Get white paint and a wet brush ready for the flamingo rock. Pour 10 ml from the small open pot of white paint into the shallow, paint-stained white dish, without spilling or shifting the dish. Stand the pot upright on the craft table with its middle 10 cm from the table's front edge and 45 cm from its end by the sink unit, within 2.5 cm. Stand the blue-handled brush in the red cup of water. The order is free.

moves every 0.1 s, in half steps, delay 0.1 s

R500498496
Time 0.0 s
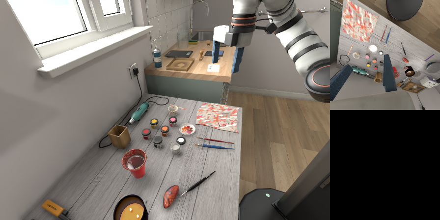C537 R558556376500600500539500408096e611528409

R500494496e496498502
R499482498e496490502
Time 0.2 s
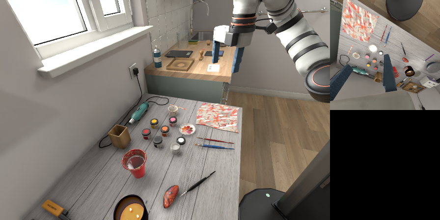C537 R558556375500600500539500408096e611528409

R499468498e496474502
R500456496e506450495
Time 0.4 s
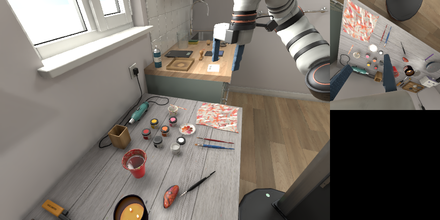C537 R558552376500600500539500408096e611524408

R500448496e513434486
R500452496e505448493
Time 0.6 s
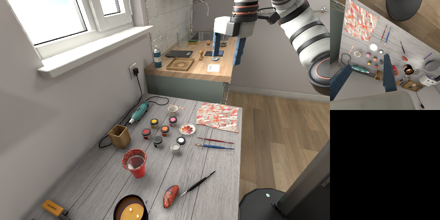C537 R558547376500600500539500408096e613516407

R500458496e498460501
R499462498e496466505
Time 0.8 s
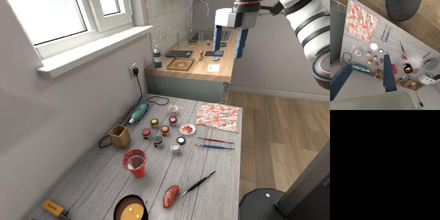C537 R558542375500600500539500408096e614511406

R499462498e496470505
R500460496e496464502
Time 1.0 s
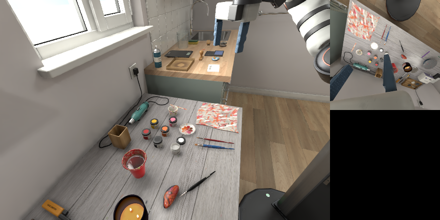C537 R558538376500600500539500408096e613507406

R500460496e495464503
R500462496e492472506
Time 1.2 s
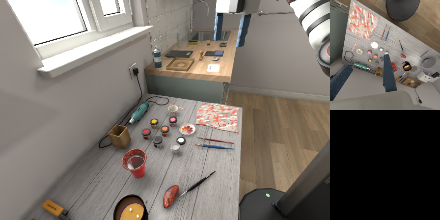C537 R558533376500600500539500408096e613503406

R500472496e478496518
R499486498e479508516
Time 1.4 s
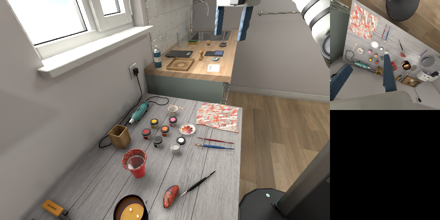C537 R559530375500600500539500408096e612501408

Re491506505
R500500496
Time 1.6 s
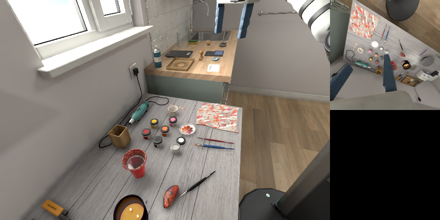C537 R558530376500600500539500408096e611502409

R502498495
hold
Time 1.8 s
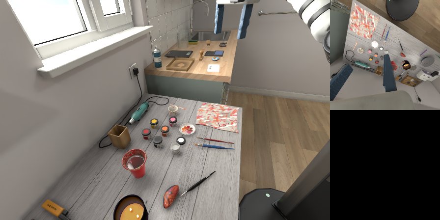C537 R558530375500600500539500408096e611502408

hold
R496500497
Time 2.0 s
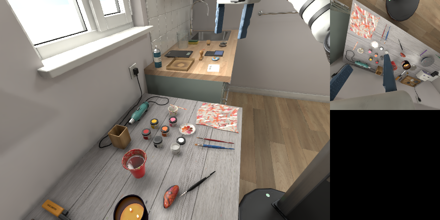C537 R558530376500600500539500408096e611502409

R489502497501498502500
R478508496500494504500
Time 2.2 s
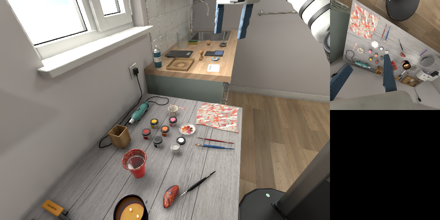C537 R557530376500600500540500408096e611502408

R465514494499492507500
R452522494500490509500
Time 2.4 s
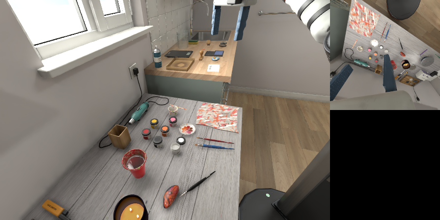C537 R554532375497600499543501410096e608504409

R440530493501486511500
R429536490498484514500
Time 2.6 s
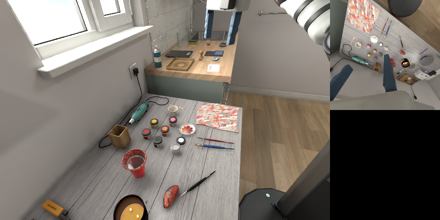C537 R547535375494600499548503412096e603507410

R422544484497482515500
R416554481498480517500e445560499
